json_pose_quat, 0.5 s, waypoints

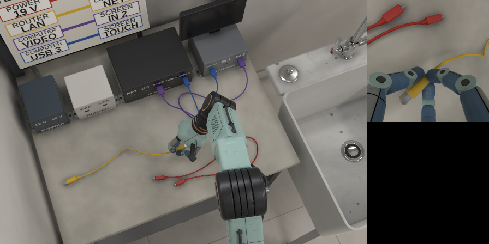R 484 -70 54, 6 49 -87, 91 33 25, 7, tips 0 -14 146, 6 3 145, -11 7 146. Base. Camera 83 145 1454, 31 -18 -93, -48 -88 1
{"arm": {"position": [0.484, -0.070, 0.054], "rotation": [0.113, -0.532, -0.807, -0.228], "gripper": 0.007, "thumb": [0.000, -0.014, 0.146], "index": [0.006, 0.003, 0.145], "middle": [-0.011, 0.007, 0.146]}, "base": [0.000, 0.000, 0.000]}

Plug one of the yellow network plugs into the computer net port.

{"arm": {"position": [0.463, -0.133, 0.020], "rotation": [0.136, -0.462, -0.848, -0.221], "gripper": 0.000, "thumb": [0.000, -0.004, 0.141], "index": [-0.005, -0.003, 0.138], "middle": [0.002, -0.001, 0.139]}}
